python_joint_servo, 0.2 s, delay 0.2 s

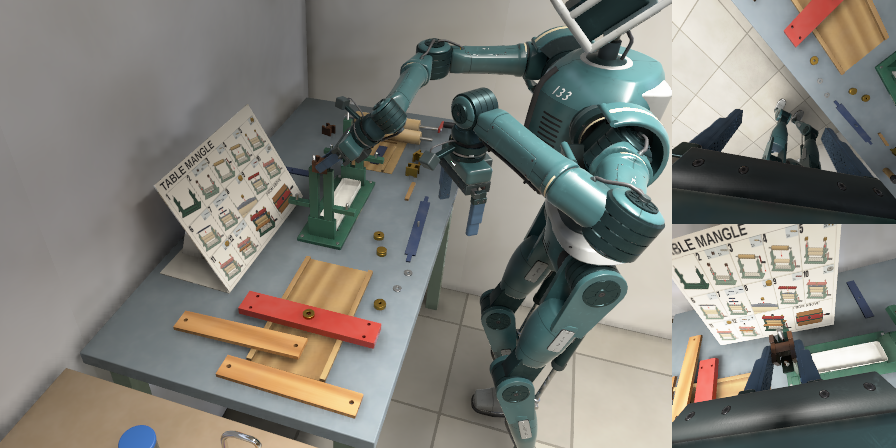R joints 91 2 -94 75 -134 86 91, 612 20 232, 69 -19 -70, -26 -96 0, 29. L joints 122 72 -101 126 -71 100 -106, 336 291 305, 1 0 -100, 34 -94 0, 110. Torso joints 479. Base. Camera 504 1197 952, 5 -79 -61, -100 -7 0
right.servo_j([1.580, 0.038, -1.636, 1.307, -2.341, 1.503, 1.586])
right.gripper.move(0.029)
left.servo_j([2.133, 1.260, -1.759, 2.192, -1.235, 1.751, -1.850])
left.gripper.move(0.110)
torso.move(0.479)
base.move(0.000, 0.000, 0.000)

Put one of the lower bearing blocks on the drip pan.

right.servo_j([1.556, 0.036, -1.652, 1.302, -2.360, 1.487, 1.601])
right.gripper.move(0.018)
left.servo_j([2.133, 1.260, -1.759, 2.191, -1.235, 1.751, -1.850])
